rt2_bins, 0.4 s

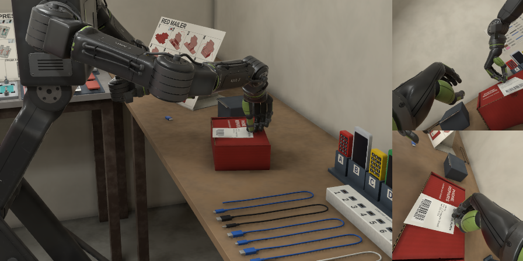R 539 -20 889, 0 1 -100, 26 97 1, 0, tips 13 43 121, 22 50 125, 3 50 125, -13 51 122, -28 53 109. L 379 107 966, 88 0 -47, -47 -1 -88, 21, tips 15 -29 124, 21 -65 125, 4 -65 125, -13 -65 121, -28 -67 109. Base. Camera 356 -1595 1471, 2 94 -35, 100 -2 -1

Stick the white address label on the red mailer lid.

0 136 128 129 128 128 128 255 128 128 128 128 128 128 128 127 128 128 128 128 128 128 128 128 128 128 128 128 128 199 128 128 128 128 128 128 128 128 128 128 128 128 128 128 128 128 128 128
